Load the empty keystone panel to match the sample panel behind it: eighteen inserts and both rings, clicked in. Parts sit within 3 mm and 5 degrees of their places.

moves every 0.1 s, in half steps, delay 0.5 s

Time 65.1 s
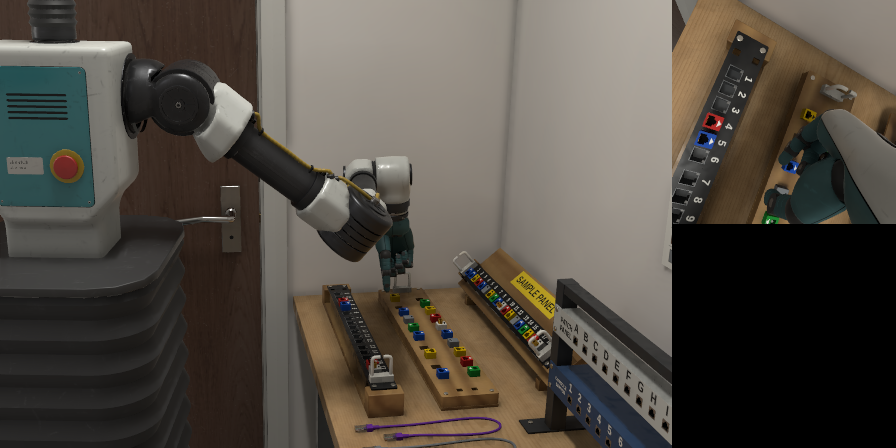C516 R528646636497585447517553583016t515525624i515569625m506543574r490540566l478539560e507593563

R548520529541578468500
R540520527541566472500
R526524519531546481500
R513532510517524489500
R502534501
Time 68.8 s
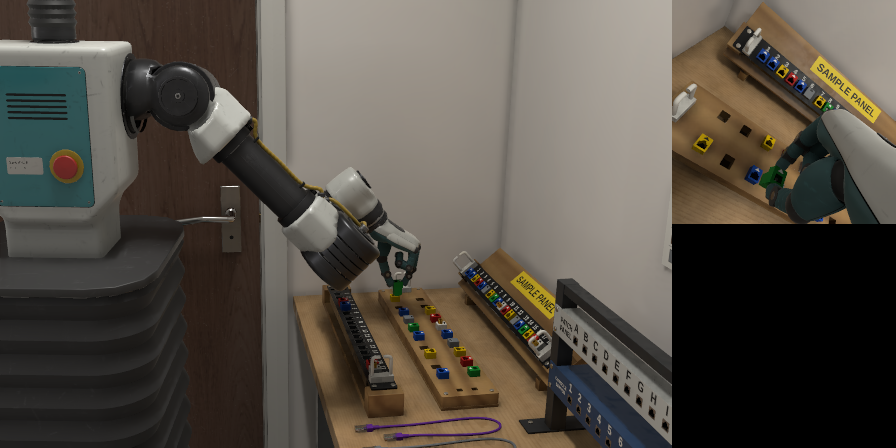C516 R531644634501600501599499516007t515531624i516560625m507544564r490541557l478541552e502600548

R472528480
R490524497
hold
hold
hold
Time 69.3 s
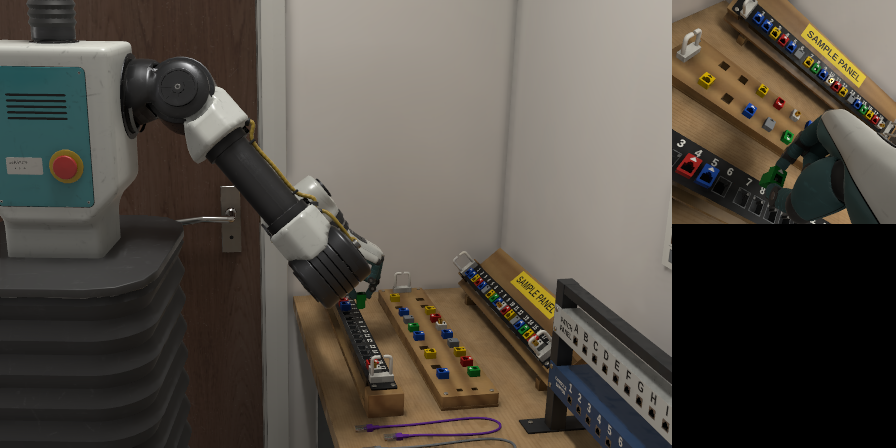C516 R513645618500600501599500516007t515531624i516560625m507545562r490542556l478541551e496602533

hold
hold
hold
R496498503
hold
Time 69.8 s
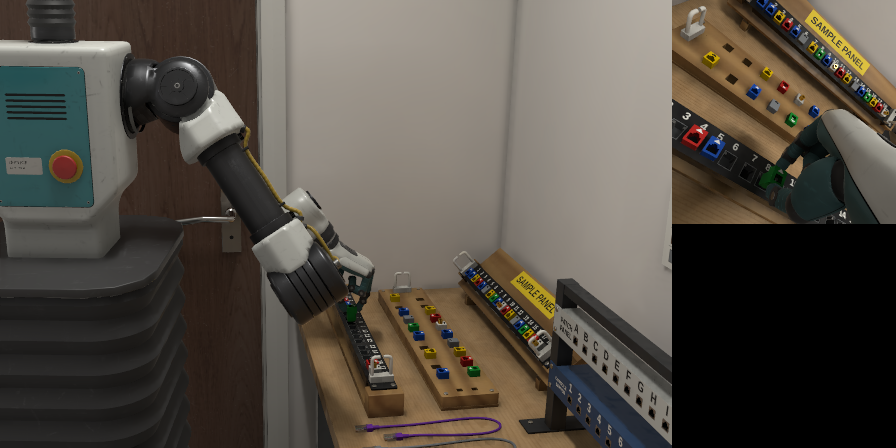C516 R509650615500600500599500516007t515531624i516560625m507545562r490542556l478541551e490607530

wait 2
R499500502499500502500
R501504503
R501508503499500502500
R499512502
R497518501
R497524501
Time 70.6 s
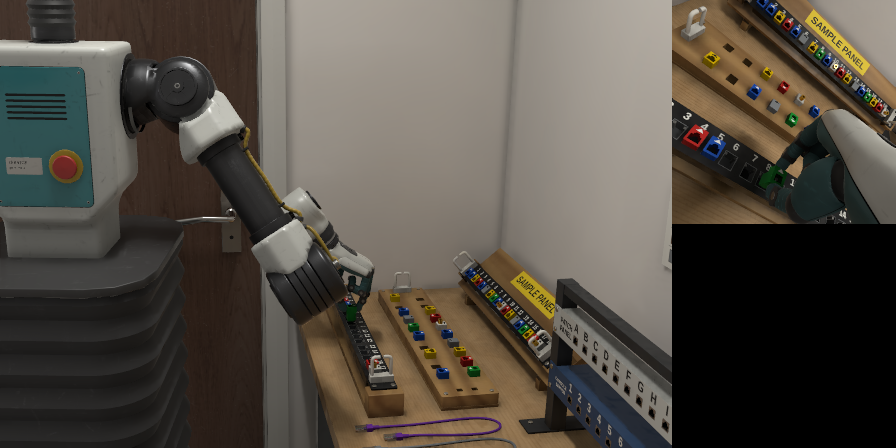C516 R509650615500600500599500516007t515531624i516560625m507545562r490542556l478541551e489607531

R497518501
hold
hold
hold
Rt501506499i501495499
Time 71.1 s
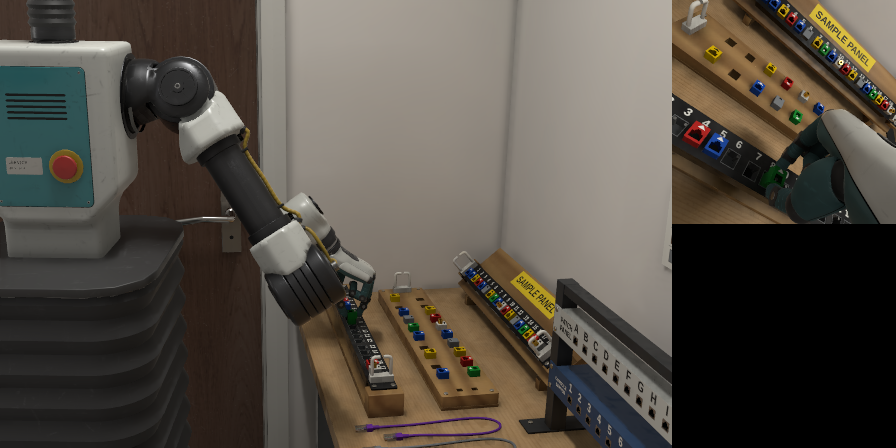C516 R510653615499600500599501515007t515531624i516560625m507545562r490542556l478541551e489607531

Rt499500500i500499500
Rt500498500i500502500
Rt500496500i500504500
Rt500494500i499507500m500500502r500499502l500499502
Rt500496500i499506500m500497504r501497503l500499504
Rt500499500m500499507r500499506l500499503
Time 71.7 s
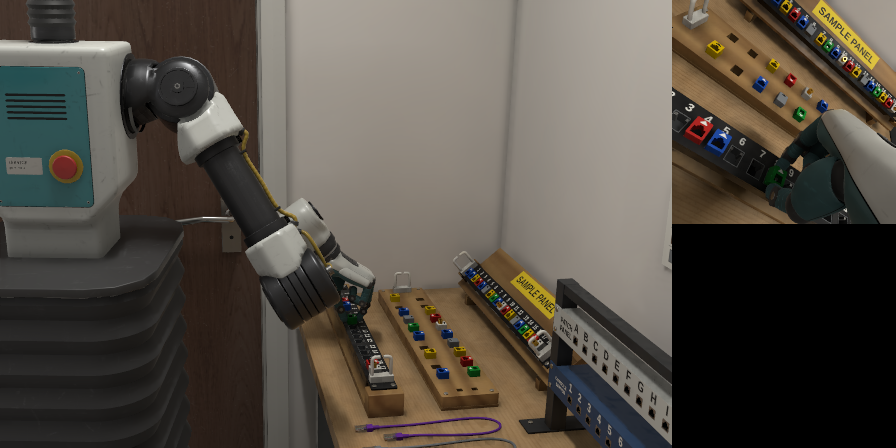C516 R510655615499600500599501516007t515530624i516560625m507545562r490542556l478541551e487609530

Rm500500504r500499504l501499505
R498490503m500500503r500500503l501499504
R501474503m499501504r500500502l501499504
R509470505501500498500r500500502l500500502
R523480508m500501503r500500502
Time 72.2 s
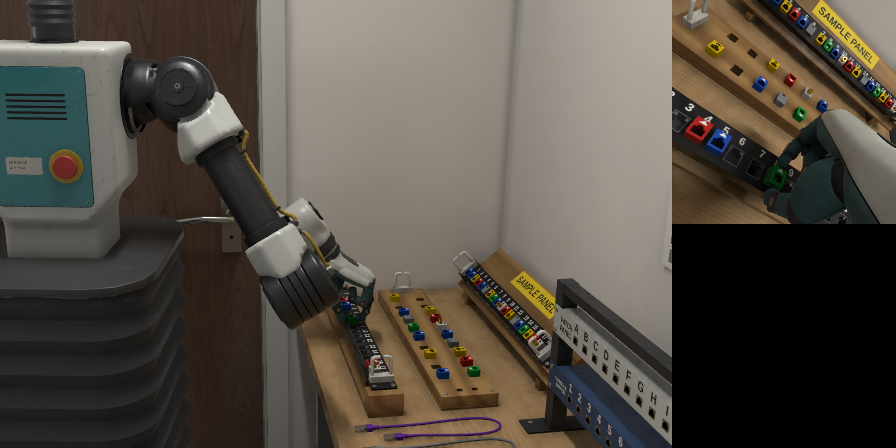C516 R510655615499600500599501516016t515525624i515567626m507544564r490541558l478541553e487609530

R526496507499500497500m500500502r500500502
R516506504m500500502r500500502
R501516503
R493524501m500500501
R492528498
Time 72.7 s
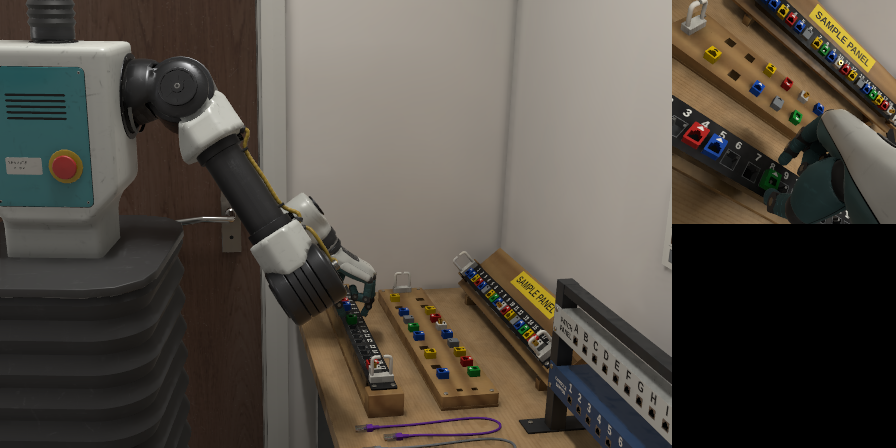C516 R510652616499600500599501516016t515525624i515569626m506544571r490540564l479539559e490606531

hold
Rt503496502
Rt503494502
R502524497t504493502
Rt504493503
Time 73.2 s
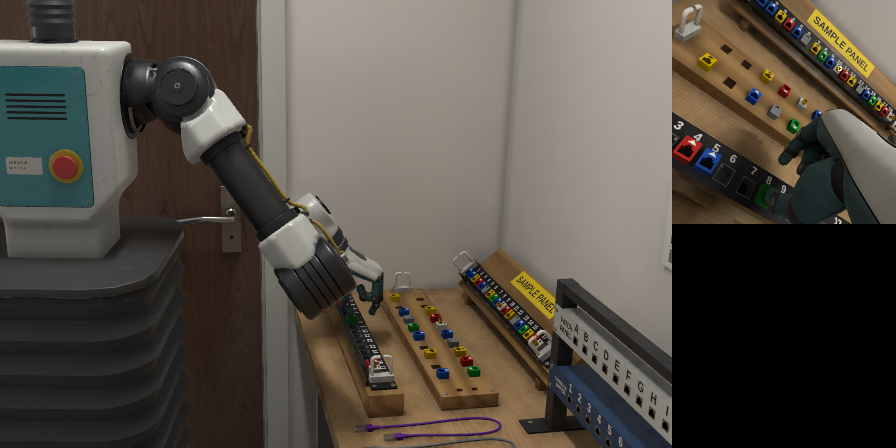C516 R514653617500600501599500516014t513527624i515569626m506544574r490540566l478539559e492605532

R502514497t505492503
R502504497
R503492499t505491502
R505480503
R521474516t504493501
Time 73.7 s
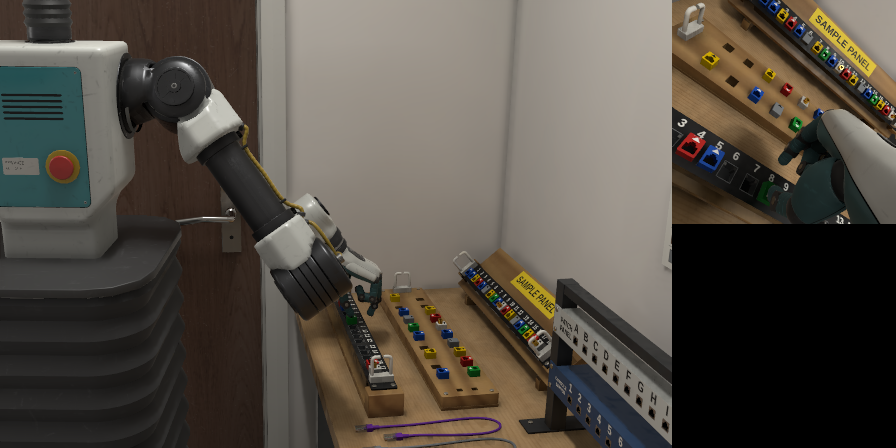C516 R513653617500600500599500516013t513529623i515569626m506544574r490540566l478539559e492605532

R543474530t499500500
R566482546t497504499
R582490555t497505499
R591496559
R591498559
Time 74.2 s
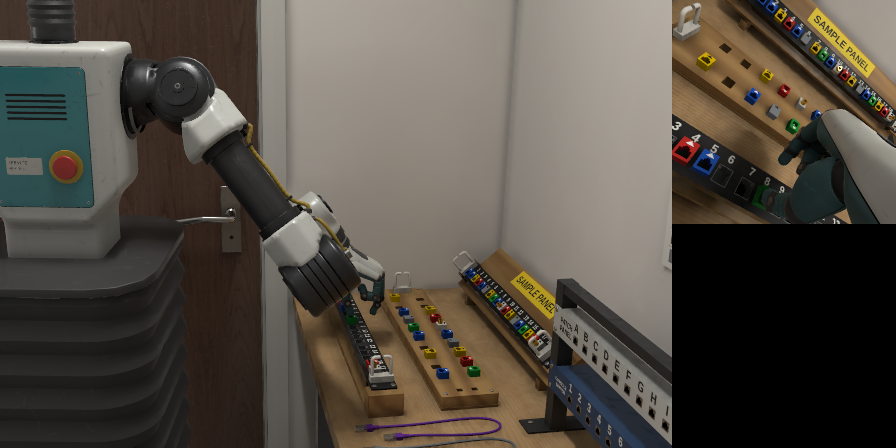C516 R515652617499600500599501516019t517522625i515569626m506544574r490540566l478539559e494603532

R589498558
R585504556
R570520548
R550538534
R526546519
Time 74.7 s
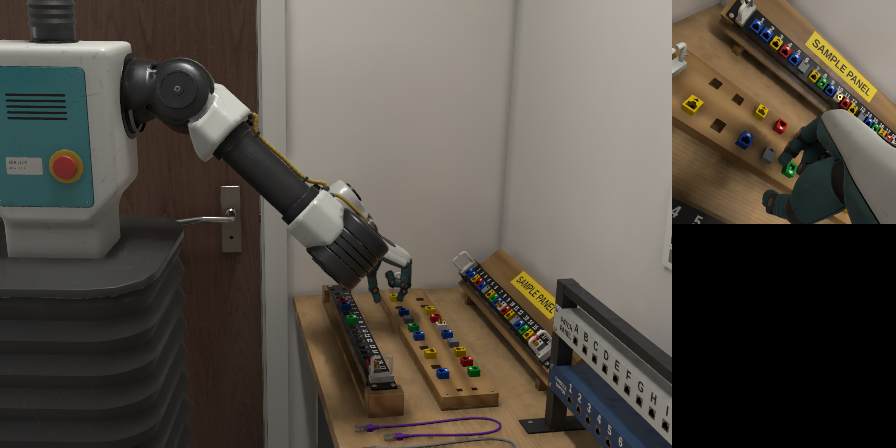C516 R530649627500600500599500516017t515524625i515569626m506544574r490540566l478539559e505596541

R508544507
R497534501
R497520498
R498508499
hold
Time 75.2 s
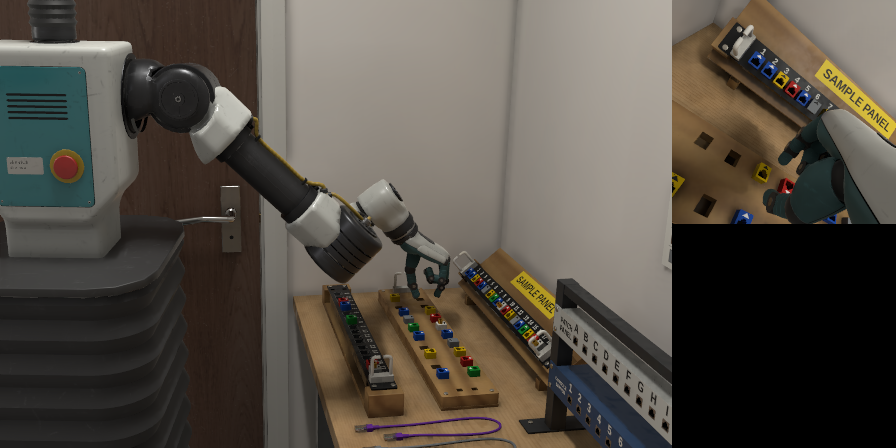C516 R549652639499600500599501515017t515525625i515569626m506544574r490540566l478539559e502600556

hold
hold
hold
hold
R497496498
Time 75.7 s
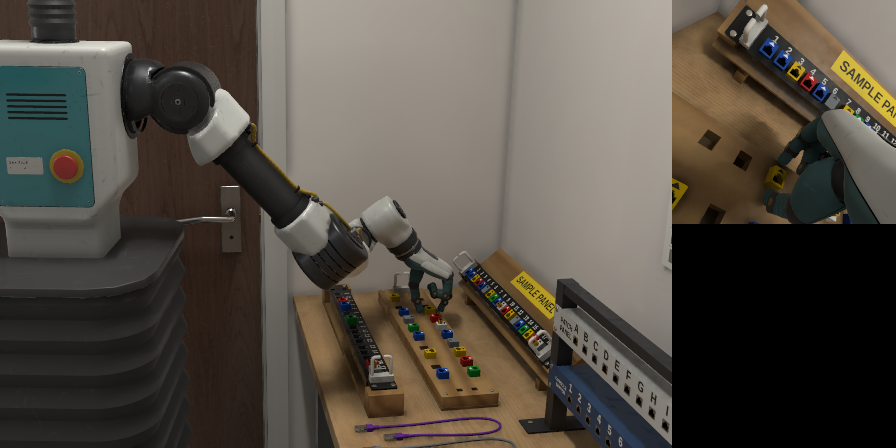C516 R551660639500600500599500516017t515525625i515569626m506544574r490540566l478539559e497604559

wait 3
Rt499506500i500494500
hold
Rt500506500i501494500
Rt501506500i501494500
Rt500506500i500494500
Rt500504499i500496499
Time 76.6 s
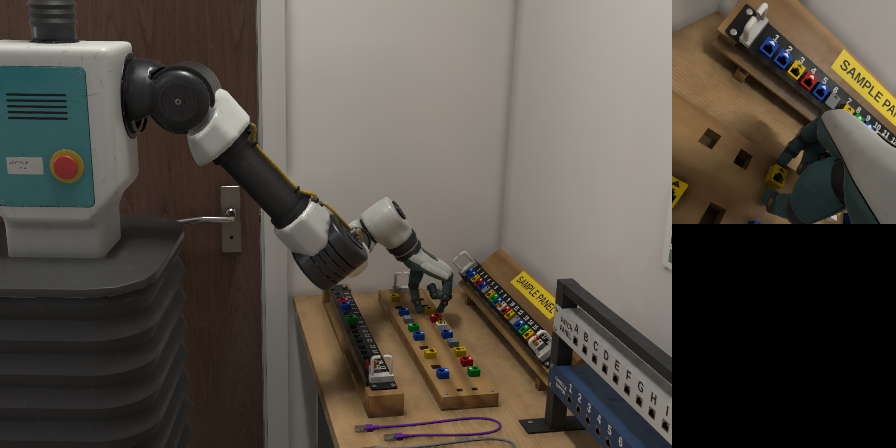C516 R550660639500600500599500516017t515525625i515569626m506544574r490540566l478539559e497604559

R498498499t501508497i501492497m500500498r500500498l501500499
Rt501512495i502488495m500500497r500500497l501500497
R498496499m500500497
R498488499m500500497r500500497l501500497
R498478499m500500497r500500497
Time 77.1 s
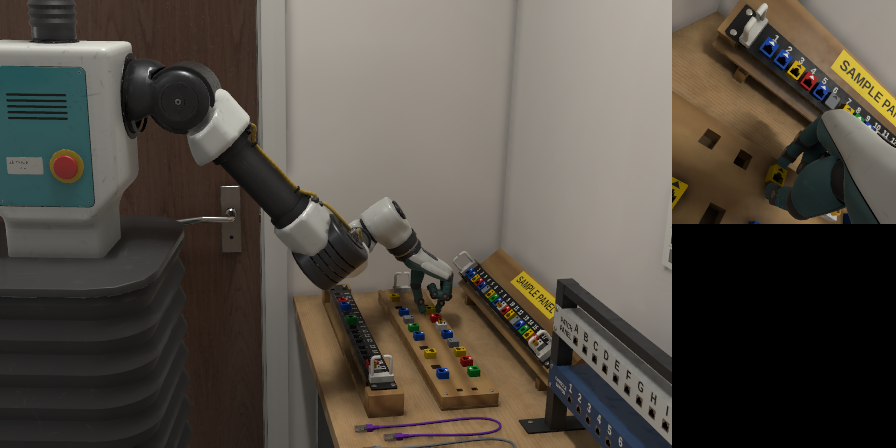C516 R551660639500600500599500516007t515531625i515562626m506544574r490540566l478539559e497604559

R498460499m500500497l500500498
R496446500m500500497r500500497l500500498
R483432493
R463432484m500500497r500501497l500501498
R434448470
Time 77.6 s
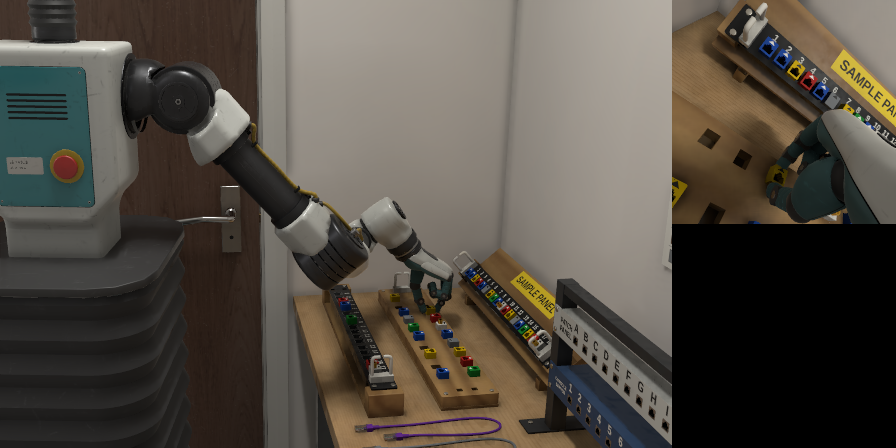C516 R551660639500600500599500516006t515532624i515561625m506544571r490540563l479539556e498604559

R408472460m500500497l500501498
R391490453r500501499
R389496452
R389500452m500501499r499501499l500501499
R391502453
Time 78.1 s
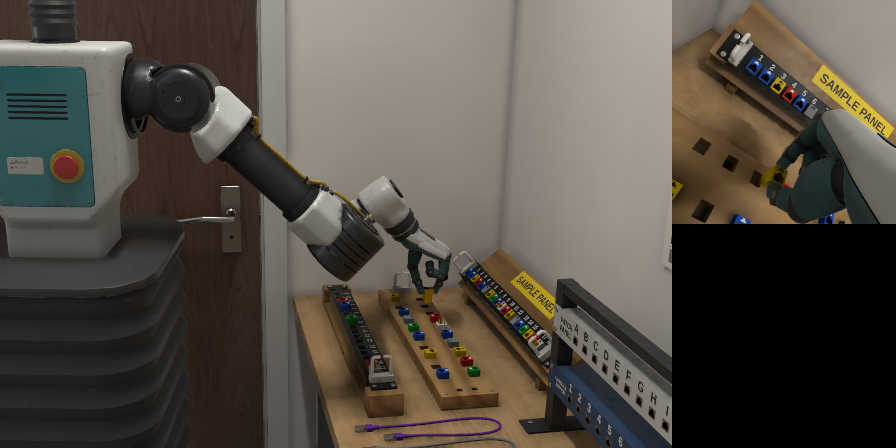C516 R548648638500600500599500516006t515532624i515561625m507544567r490540559l479540553e504597554

R401508459
R418516466r500502499
R450524479
R477526492
R495518502
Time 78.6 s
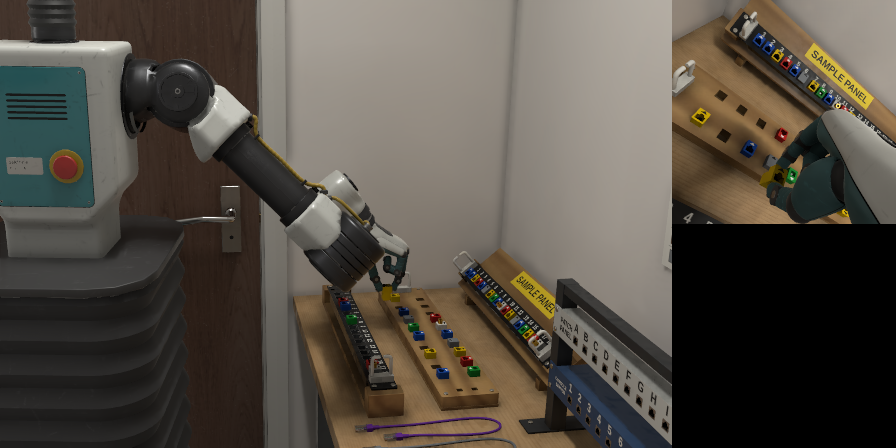C516 R524644628501600500599499516006t515532624i515561625m507544564r490541557l478541551e502599542

hold
R498500503
hold
hold
hold
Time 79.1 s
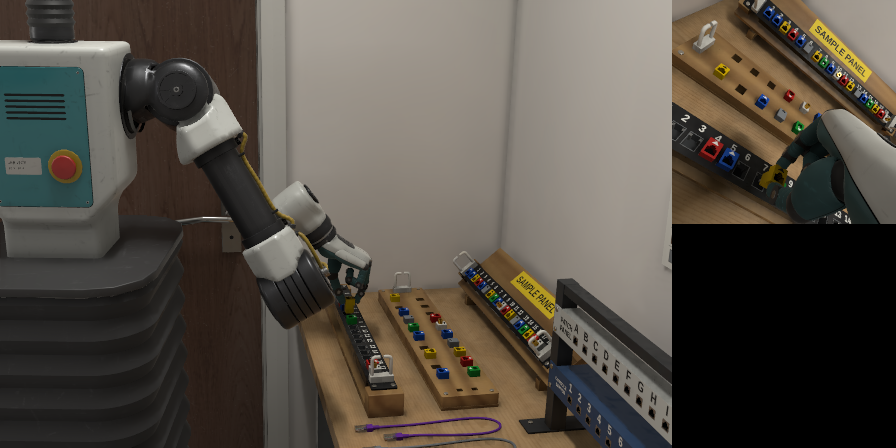C516 R508649620500600500599500516006t515532624i515561625m507545563r490543556l478542551e485611536

hold
R501498503
hold
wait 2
R496500503
R496502503
